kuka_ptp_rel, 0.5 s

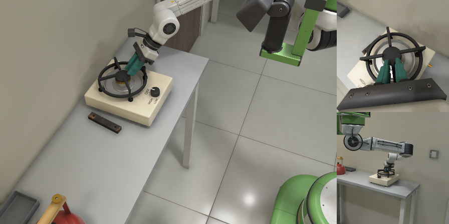R joints 49 84 -108 88 -90 32 -8, 919 73 132, 45 46 -77, 71 -71 0, 18. Torso joints 515. Base. Camera 402 950 1109, 24 -59 -77, -92 -39 1

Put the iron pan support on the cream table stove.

PTP_REL {A1 2.87, A2 3.86, A3 1.97, A4 4.63, A5 1.65, A6 2.14, A7 1.43}
